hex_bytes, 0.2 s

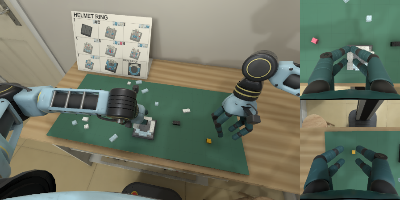R 252 424 187, -7 93 -36, -98 -1 19, 27, tips 19 -22 131, 19 21 131, -19 22 131, -19 -22 131. L -53 479 271, 7 93 37, 98 0 -18, 0, tips 19 7 130, 19 -7 130, -19 -14 131, -19 15 131. Base. Head 10 53. Camera 1354, 0 80 59, 100 0 0

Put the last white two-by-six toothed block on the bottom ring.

800800800800800800C238008008008008008008008008008008008007F07F8814800800800FFF800800800800800800800800800800800800800800800800800
